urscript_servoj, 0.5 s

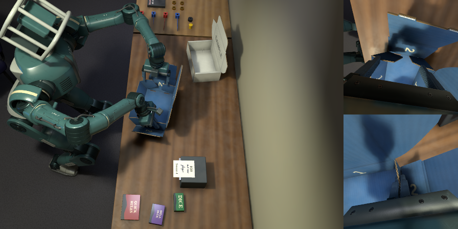R joints 116 26 -121 99 -96 58 -106, 552 -107 43, 45 1 -89, 1 -100 0, 2. L joints 98 30 -87 86 -82 95 -33, 501 116 87, 0 -4 -100, 100 -1 0, 106. Torso joints 189. Base. Camera 679 -853 1374, -4 52 -85, 98 18 6
servoj([2.0196, 0.4549, -2.1178, 1.7252, -1.6807, 1.0207, -1.8469]) # right
rq_move(250) # right
servoj([1.7086, 0.5153, -1.5202, 1.5077, -1.4337, 1.6664, -0.5779]) # left
rq_move(10) # left
set_torso([0.189])
set_base([0.000, 0.000, 0.0000])

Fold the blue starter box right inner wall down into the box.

servoj([1.9954, 0.4448, -2.1196, 1.6996, -1.6534, 1.0172, -1.8828]) # right
rq_move(255) # right
servoj([1.6761, 0.4394, -1.5348, 1.3336, -1.4258, 1.6785, -0.6727]) # left
rq_move(85) # left
set_torso([0.188])
set_base([0.000, 0.000, 0.0001])
